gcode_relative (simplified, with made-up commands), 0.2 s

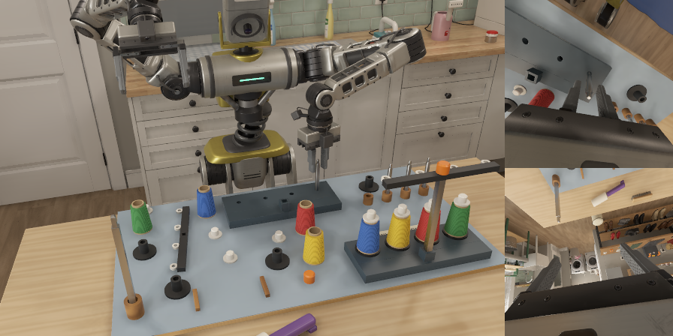R 516 -278 1358, 72 0 -70, 0 100 0, 110. L 327 136 1001, 0 0 -100, -27 96 0, 30. Base. Camera 1401 -266 1652, -85 17 -50, 22 98 -4

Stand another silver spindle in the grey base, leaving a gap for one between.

T2 G91 G1 X3.4 Y9.1 Z40.5 A0.5 B0.1 C0.5 S29.6
